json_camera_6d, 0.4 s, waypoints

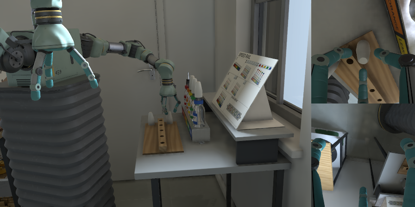R -238 -43 653, 7 96 27, 34 -28 90, 142, tips 0 -82 147, 71 41 147, -71 41 147. L 74 40 1466, 7 96 26, 100 -8 3, 48, tips 0 32 147, 28 -16 146, -27 -16 147. Base. Camera 516, -7 -96 -27
{"right": {"position": [-0.238, -0.043, 0.653], "rotation": [-0.937, -0.029, 0.347, 0.342, -0.275, 0.899], "gripper": 0.142, "thumb": [0.000, -0.082, 0.147], "index": [0.071, 0.041, 0.147], "middle": [-0.071, 0.041, 0.147]}, "left": {"position": [0.074, 0.040, 1.466], "rotation": [-0.048, -0.259, 0.965, 0.997, -0.076, 0.029], "gripper": 0.048, "thumb": [0.000, 0.032, 0.147], "index": [0.028, -0.016, 0.146], "middle": [-0.027, -0.016, 0.147]}, "base": [0.000, 0.000, 0.000]}

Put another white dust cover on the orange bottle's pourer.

{"right": {"position": [-0.237, -0.043, 0.653], "rotation": [-0.937, -0.028, 0.348, 0.342, -0.276, 0.898], "gripper": 0.142, "thumb": [0.000, -0.082, 0.147], "index": [0.071, 0.041, 0.147], "middle": [-0.071, 0.041, 0.147]}, "left": {"position": [0.078, 0.089, 1.478], "rotation": [-0.047, -0.259, 0.965, 0.997, -0.077, 0.028], "gripper": 0.048, "thumb": [0.000, 0.032, 0.147], "index": [0.027, -0.015, 0.146], "middle": [-0.028, -0.016, 0.147]}, "base": [0.000, 0.000, 0.000]}
